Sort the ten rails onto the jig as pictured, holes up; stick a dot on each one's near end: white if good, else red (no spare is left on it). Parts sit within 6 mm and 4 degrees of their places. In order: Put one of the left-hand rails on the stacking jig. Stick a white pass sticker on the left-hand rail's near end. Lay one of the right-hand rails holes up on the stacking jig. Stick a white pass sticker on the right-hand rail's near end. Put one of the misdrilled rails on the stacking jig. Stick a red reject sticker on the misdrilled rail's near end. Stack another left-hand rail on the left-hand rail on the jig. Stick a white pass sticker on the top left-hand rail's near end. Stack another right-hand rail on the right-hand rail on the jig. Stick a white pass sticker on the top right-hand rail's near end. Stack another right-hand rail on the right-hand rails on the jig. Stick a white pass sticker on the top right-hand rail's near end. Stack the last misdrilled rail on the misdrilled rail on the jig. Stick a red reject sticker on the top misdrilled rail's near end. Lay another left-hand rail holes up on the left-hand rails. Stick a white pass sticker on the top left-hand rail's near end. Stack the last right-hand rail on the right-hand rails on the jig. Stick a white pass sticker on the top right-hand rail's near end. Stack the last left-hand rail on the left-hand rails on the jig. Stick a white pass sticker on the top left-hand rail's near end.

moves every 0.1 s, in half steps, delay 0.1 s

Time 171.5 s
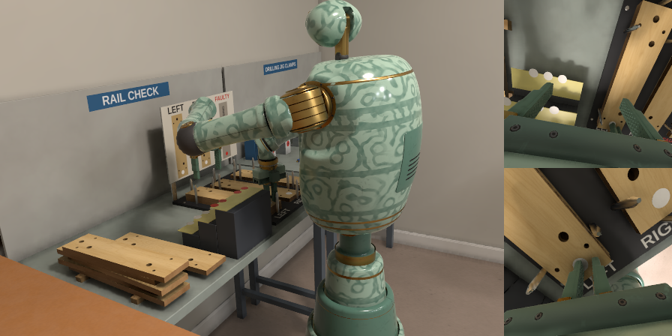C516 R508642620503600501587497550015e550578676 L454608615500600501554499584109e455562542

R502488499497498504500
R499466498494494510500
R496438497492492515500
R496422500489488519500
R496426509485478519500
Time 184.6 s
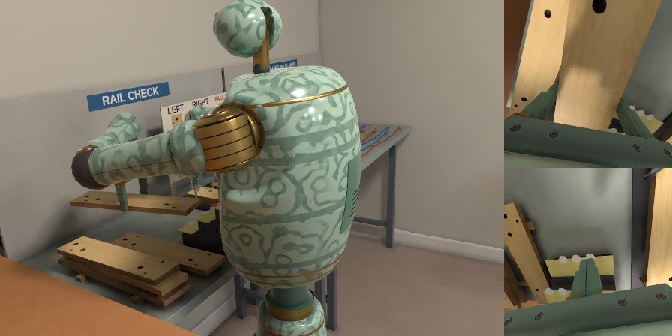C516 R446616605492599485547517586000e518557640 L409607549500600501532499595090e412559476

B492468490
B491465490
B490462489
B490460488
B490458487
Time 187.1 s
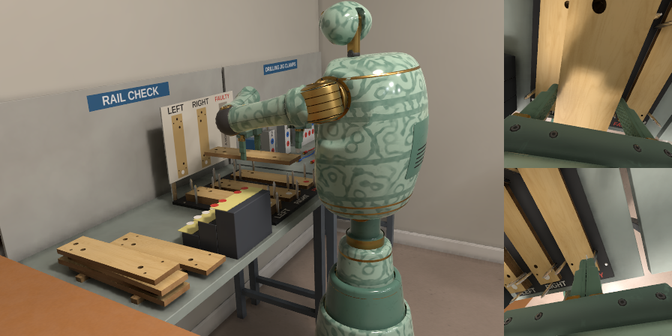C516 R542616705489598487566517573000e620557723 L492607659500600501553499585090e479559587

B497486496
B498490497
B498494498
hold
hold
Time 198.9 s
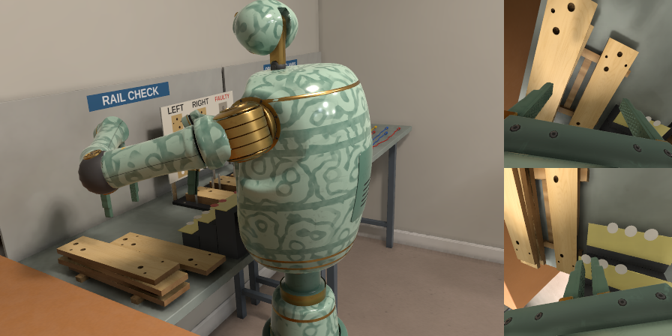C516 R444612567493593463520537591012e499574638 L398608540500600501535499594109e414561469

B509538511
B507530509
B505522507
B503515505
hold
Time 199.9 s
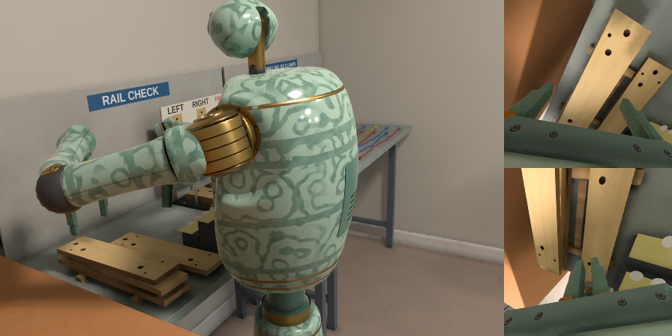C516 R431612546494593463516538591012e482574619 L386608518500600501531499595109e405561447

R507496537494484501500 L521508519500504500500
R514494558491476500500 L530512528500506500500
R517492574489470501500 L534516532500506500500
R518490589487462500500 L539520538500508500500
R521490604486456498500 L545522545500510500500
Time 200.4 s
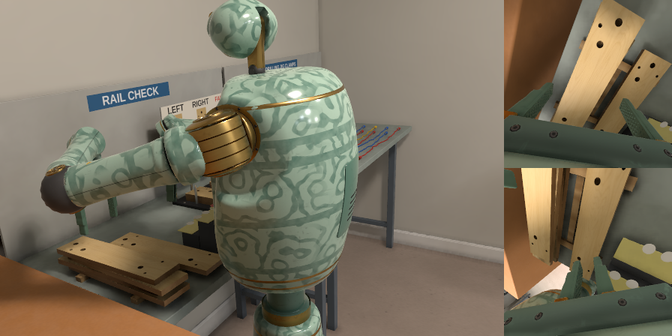C516 R433611558500590457501543590020e490572624 L391611523500600501535499594109e406562451

R525492613485452496500 L549524549500510500500
R527498612484448495500 L552524550500510500500
R526516597485446492500 L551526548500510500500
R524538575487444491500 L549526549502510499500
R524562553488444490500 L547524548502510499500e523524545
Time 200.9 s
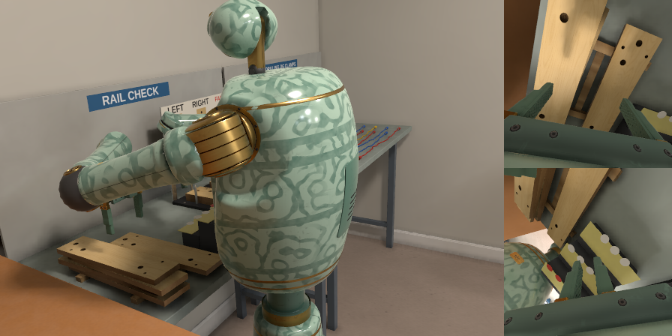C516 R439611586525582449464557574020e496566628 L405618536500600500543500590109e409566463

R524576535491448491500 L544520543500510500500e523522542
R521574523493454490500 L539518538501508502500
R516562519495460491500 L534516532501506502500
R513548512497470495500e470510480 L527512522500504500500
R509534509500480496500e478500487 L517506516500504500500
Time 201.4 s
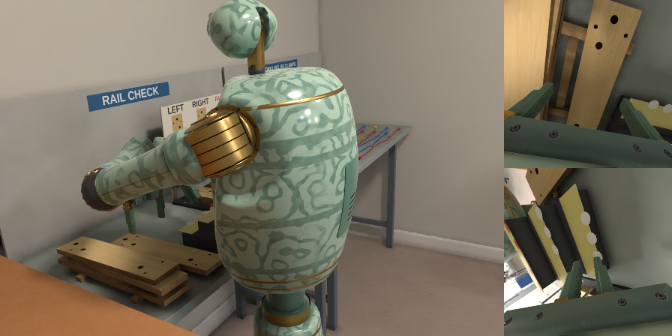C516 R445629597553573458442568545020e486573622 L416624547500600501550500586109e415571474

R504516504502490499500e488498495 L509502509
hold
L502500499
R500500500500500500500
hold
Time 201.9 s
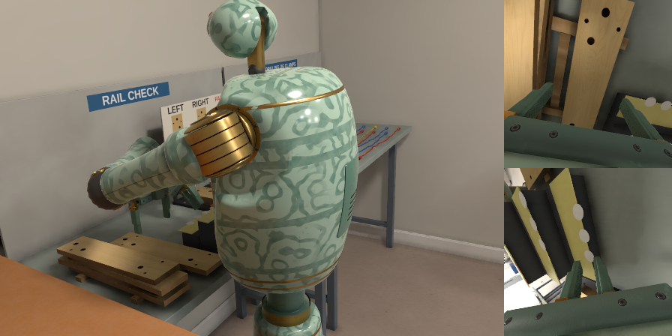C516 R446633598558572463439569539020e484573620 L418625549500600501552500585109e417572476

hold
R505508497498500496500 L513522491
R511516495496500493500 L525546483
R510518493495498491500 L529564481
R510518493495498494500 L526574485
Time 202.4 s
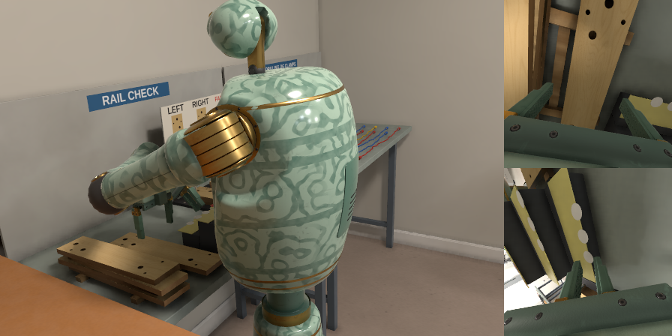C516 R447635598560570462441571538020e483574619 L421630548500600501552500585109e417575475

R510514493 L517568489
R513510494 L507554496
R511504495 L502532499
R509500495 L500516500
R505494497
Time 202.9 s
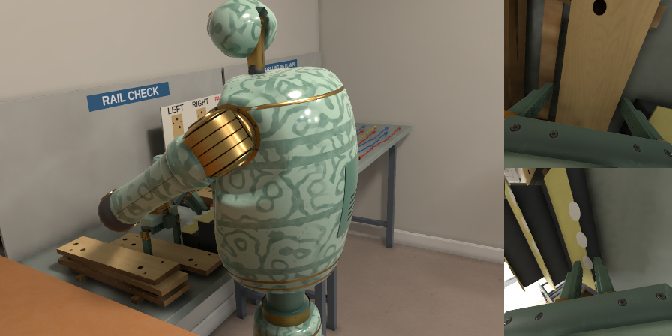C516 R450639596562567461443574536020e483577618 L424646546500600501552500585109e422584473

R504488498
R501486497
R503488496
hold
R502496499
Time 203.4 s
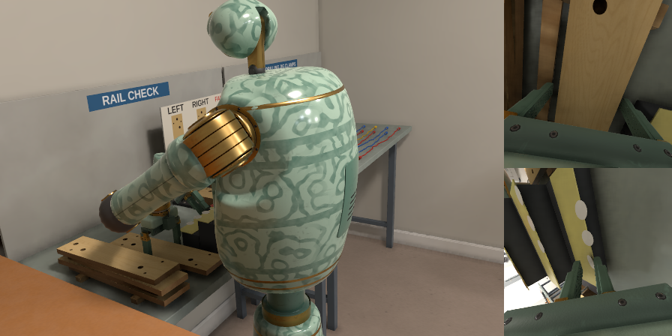C516 R451636595562568461443574536020e485575620 L424647546500600501552499585109e422584473

R500498500500500500480 L500500500500500500460
L502500499500500500460
L502498499500500500460
L500498500502500499490
L500498500500500500490
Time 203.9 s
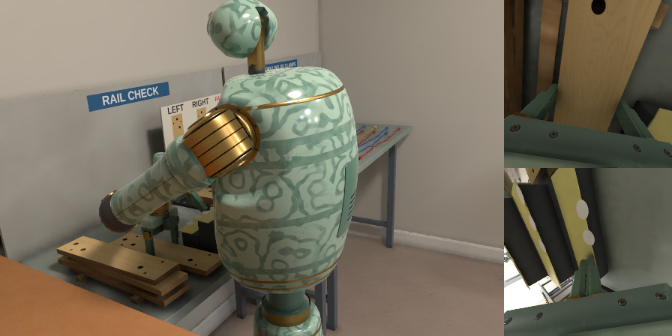C516 R451636595562568461443574536000e485575620 L424647546500600501552500585090e422584473

L502498499500500500490
hold
L500498500
hold
hold
hold
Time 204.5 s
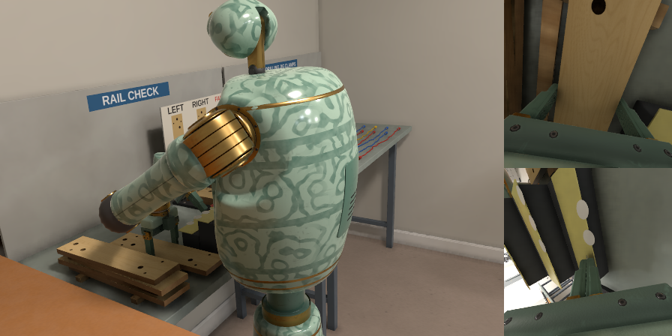C516 R451636595562568461443574536000e485575620 L424647546500600501552499586090e422584473

hold
hold
L502498499
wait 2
R500486500505502506500 L502484499
R498472501510502515500 L502470499
R496466502513504521500 L500458500
R496464502514510520500 L500452500
R492466502512522514500 L500444500
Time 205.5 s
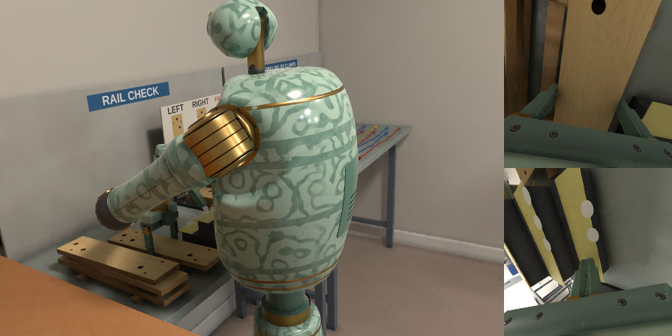C516 R450632595555576464437565542000e490572624 L424642546500600501552499586090e420582472

R487468502507536510500 L502436499
R485464501506548508500 L502426499
R485460501508554507500 L500420500
R484460504510556506500 L500418500
R485460505510556506500 L500422500e485456505
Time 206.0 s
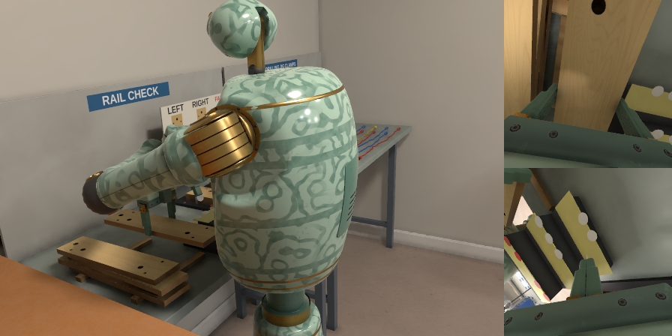C516 R446622596532584457451554568000e500566630 L425624545500600501552499585090e415571473

R483460506510556506500 L493434499500498500500
R483464506512556505500 L485448496500494500500
R487474505515554504500 L472462494500490500500
R491484505519554502500 L463474494500488500500
R494496505520552499500 L453486492500486500500
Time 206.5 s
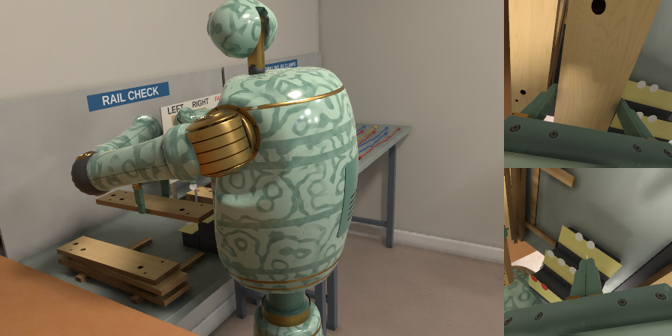C516 R442613598505591458492542590000e511559633 L421608545500600501548499588090e411561472

R496506504521550498500 L446494491501482502500
R499512503522548495500 L448498490501482502500
R501514502520544495500 L457498490500486500500
R501510502515534495500 L468496494500490500500
R503508501511524495500 L478496496501492502500
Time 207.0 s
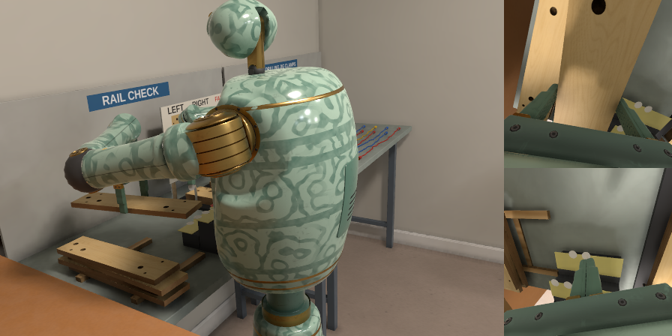C516 R441614599492597478536523590000e514557634 L408607543500600501535499594090e409559470

R503504501505514497500 L487498497
R502500499502504499500
hold
hold
hold
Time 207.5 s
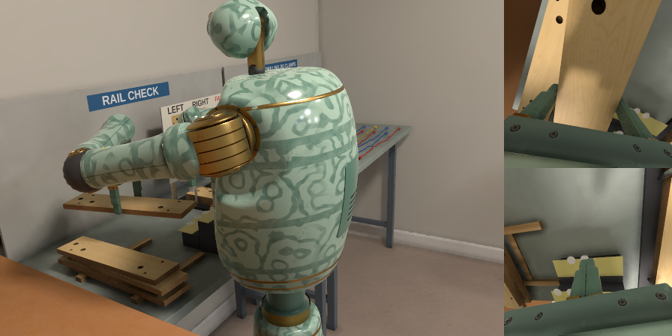C516 R441615599492598484547517587000e513557634 L405607542500600501532499595090e409558469

hold
B499498499
B499494498
B498490497
B497486496
B495483495
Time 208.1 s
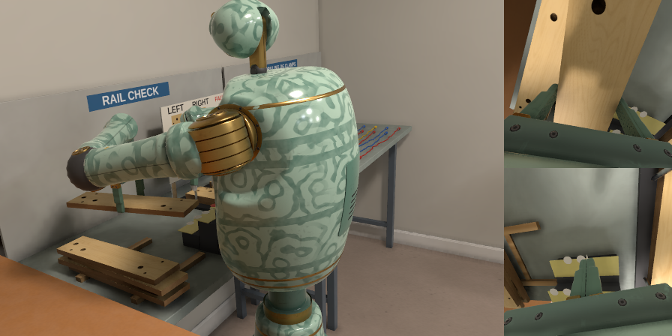C516 R443615602492598484547517586000e515557636 L406607546500600501532499595090e410558472

B494479494
B494475493
L503496501 B493472491
B492469490
B492466490
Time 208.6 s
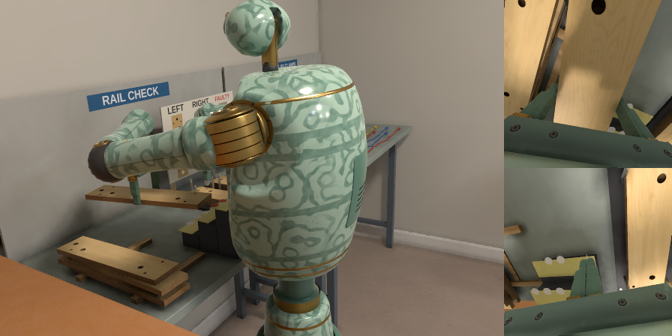C516 R454616616492598484550517585000e525557646 L415607560500600501535499594090e416558485

B491463489
B490461488
B489459487
B489457487
B489455487
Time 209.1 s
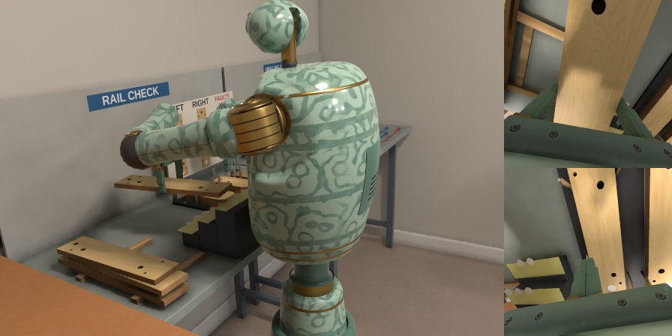C516 R471615636491598485553517583000e543557664 L430607583500600501539499592090e428558507

B489454486
B488454486
B488453486
B488453486
B488453485
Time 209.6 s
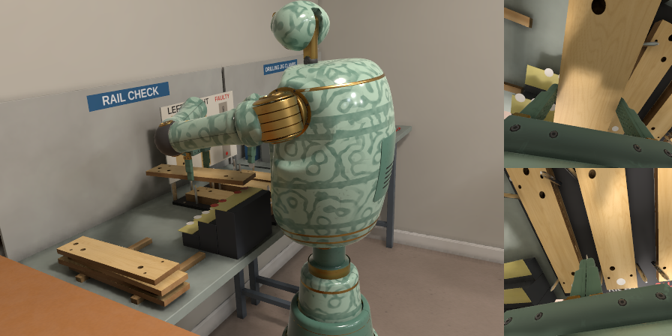C516 R493615660490598485558517580000e566557683 L449607609500600501544499590090e442558533

B488453486
B488454486
B489456487
B489458487
B490459488
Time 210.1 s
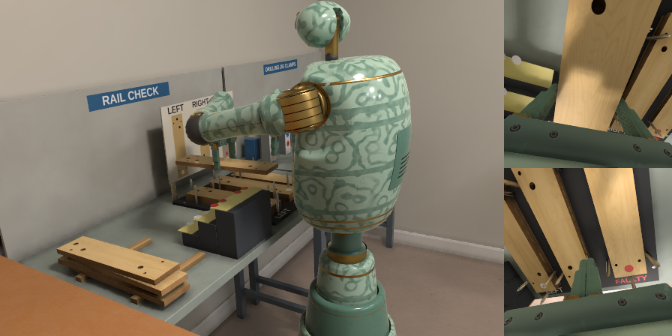C516 R516615683490598486562518577000e591557702 L470607634500600501549499587090e459558559

B490461488
B491464489
B492467490
B492470491
B493473492
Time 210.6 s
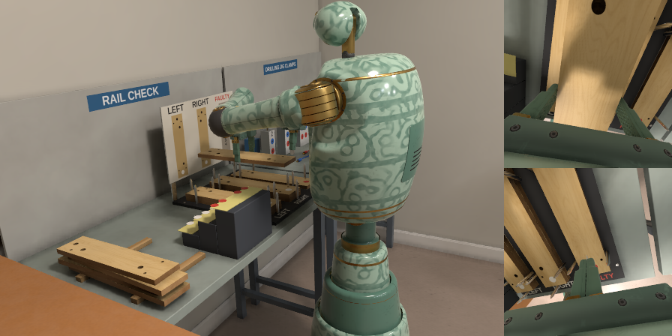C516 R535615700489598486565518574000e611557716 L487607653500600501552499585090e473558579

B494476493
B495480494
B496484495
B497488496
B498492497
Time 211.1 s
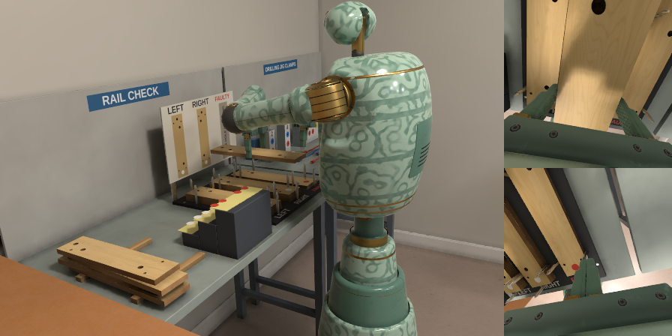C516 R546615709489598486567518572000e624557724 L497607663500600501554499584090e482558590

B499495499
hold
hold
hold
hold
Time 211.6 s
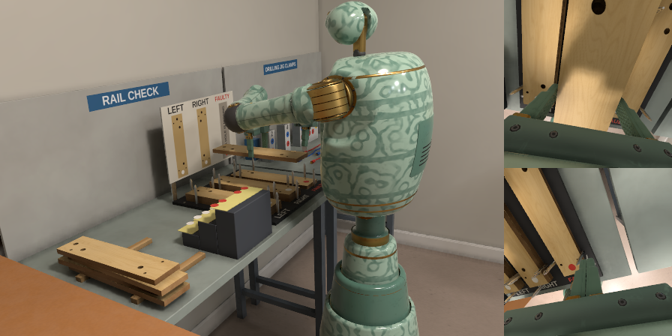C516 R548615710489598487567518572000e626557726 L498607664500600501555499584090e484558593

hold
R496500488499504503500 L493514508
R491502473496508504500 L484534517
R486504460492510506500 L480550526
R482504451491512509500 L478560531
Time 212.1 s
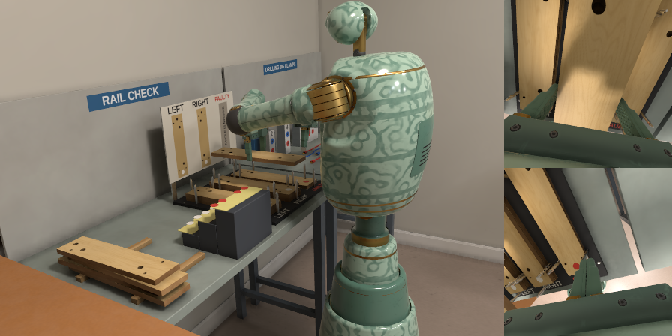C516 R546616707486598485569521569000e626558726 L496612667500600501555499584090e486561594

R477504442490516512500 L479564529
R476504434488518513500 L482564522
R475506432489518514500 L490562512
R474506435489518514500 L497560504
R477504442491516513500 L500550500
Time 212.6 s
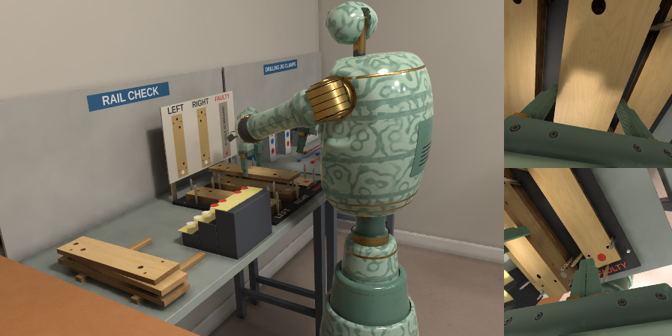C516 R540618690472594479576535555000e624562725 L491630673500600501554499584090e494569600

R483502453492512511500 L500540500
R486502464493510508500 L502532499
R491500473496506506500 L503522501
R495500487 L503510501
R500500496499502503500
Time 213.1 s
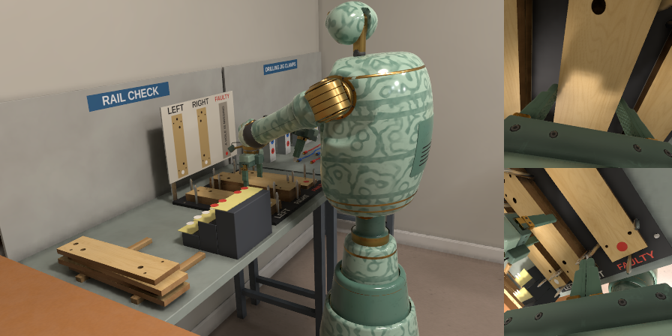C516 R536618680463590477578543545000e621566724 L491640674500600502555499584090e498574601

hold
R500498500500500500500
hold
hold
hold
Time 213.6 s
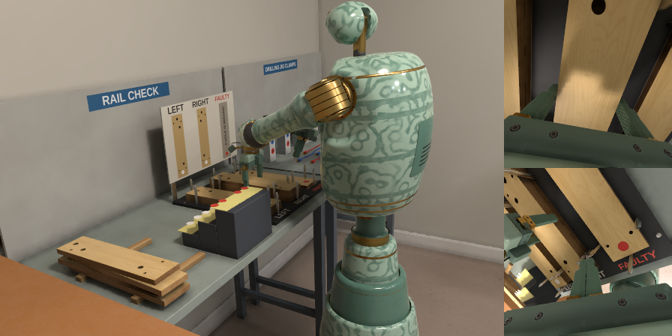C516 R535618680462590477578544545000e621566724 L491640674500600502554499584090e498574601

R500500496 L499502498500500500519
R498500492
R496500488 L500500500
R495500487 L500494500
R491502473 L500474500
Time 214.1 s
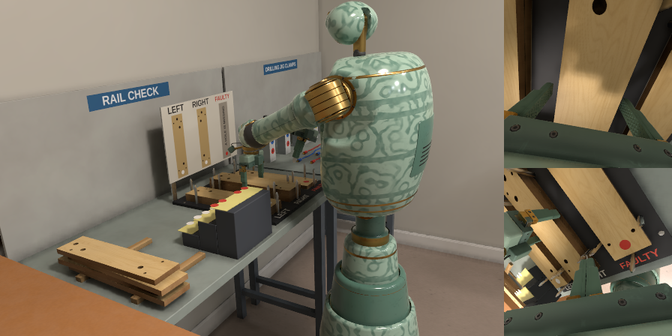C516 R535619678462590477578544545000e620567724 L491640673500600501554499584109e498574601

R484504454 L497450495
R475506432 L490430480
R468508415 L477420463
R468508409 L461422437
R468512415 L450430418
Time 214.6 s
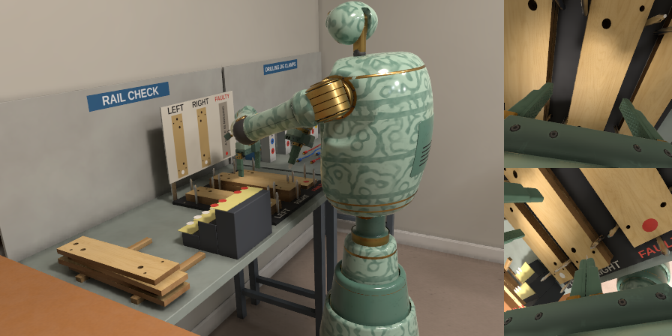C516 R529620661463590477578544545000e607575721 L487624668500600502555499584109e490569595

R472526431 L449438416
R477542451 L453446425
R486546471 L464456442
R491540487 L475470459
R495522494 L488484477
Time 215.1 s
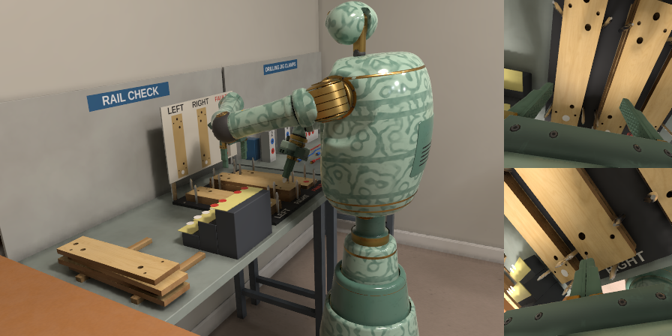C516 R522630647463590477578544545000e593585713 L475609649500600502555498584109e476562576

hold
hold
hold
R501500502500500500512
hold
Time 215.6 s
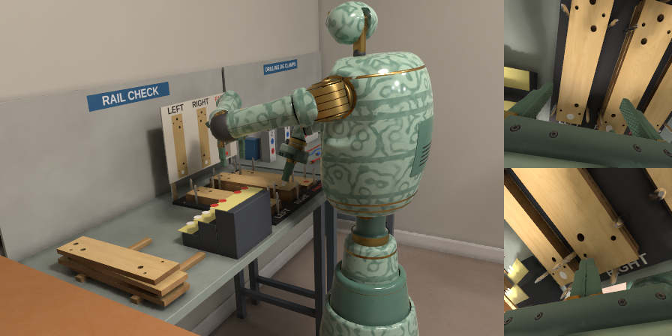C516 R522631647462590477578544545000e592587711 L474608647500600501555499584109e475561573

hold
hold
R502500499
R508504503
R514508506
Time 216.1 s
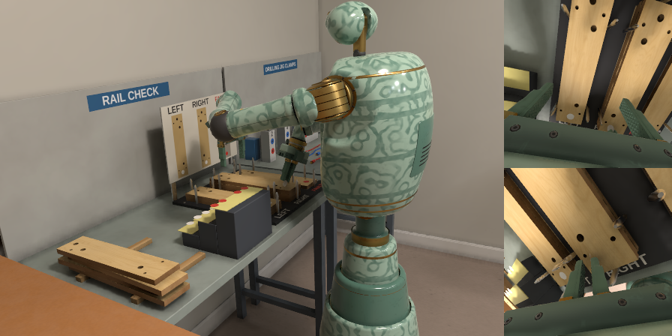C516 R522632647462590477578544545012e593587711 L474608647500600501555499584109e475561573

R516512510504500494500
R515512508508500485500
R512512505513500478500
R509512504517500471500
R506510504520500468500
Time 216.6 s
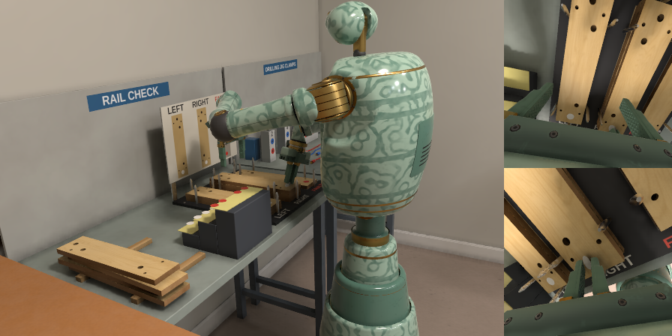C516 R526635649474595484583530548012e591586711 L474608647500600501555499584109e475561574

R506508504520500468500
R506506504517500471500
R506506504513500478500
R506508504510500484500
R505510502507500487500
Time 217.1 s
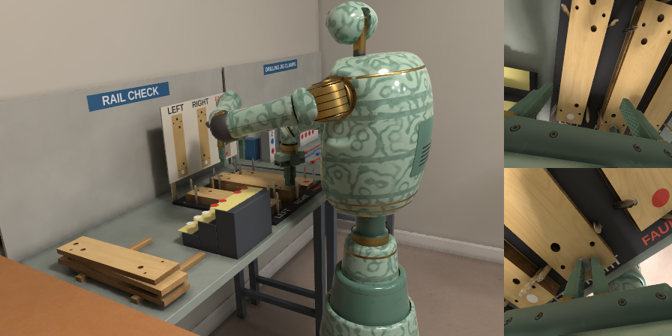C516 R527638650500600499586501550012e574581707 L474608647500600501555499584109e475561574

R503508501
hold
hold
R502492499497498504500
R499472498494494510500
